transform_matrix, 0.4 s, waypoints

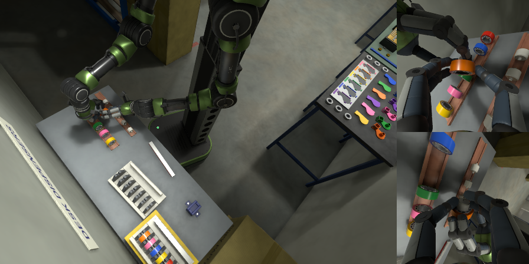R 504 24 960, -36 -38 -85, -52 -68 52, 13, tips 0 -16 144, 12 10 145, -12 18 146. L 478 37 953, 91 -27 -32, -42 -64 -65, 41, tips 0 29 145, 12 -28 147, -12 -29 147. Base. Camera 437 651 1916, -32 -34 -89, -90 40 17
right matrix: 0.779 -0.516 -0.357 0.504 -0.625 -0.683 -0.378 0.024 -0.049 0.517 -0.855 0.960; gripper: 0.013; thumb: 0.000 -0.016 0.144; index: 0.012 0.010 0.145; middle: -0.012 0.018 0.146
left matrix: 0.024 -0.416 0.909 0.478 -0.720 -0.638 -0.273 0.037 0.694 -0.647 -0.315 0.953; gripper: 0.041; thumb: 0.000 0.029 0.145; index: 0.012 -0.028 0.147; middle: -0.012 -0.029 0.147
base: 0.000 0.000 0.000

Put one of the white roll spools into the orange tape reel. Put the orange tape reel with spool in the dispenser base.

right matrix: 0.778 -0.516 -0.358 0.503 -0.626 -0.683 -0.377 0.024 -0.050 0.517 -0.855 0.961; thumb: 0.000 -0.017 0.144; index: 0.012 0.011 0.145; middle: -0.012 0.019 0.147
left matrix: 0.024 -0.416 0.909 0.478 -0.719 -0.639 -0.273 0.037 0.694 -0.647 -0.315 0.954; gripper: 0.025; thumb: 0.000 0.014 0.141; index: 0.012 -0.016 0.144; middle: -0.012 -0.017 0.144
base: 0.000 0.000 -0.001
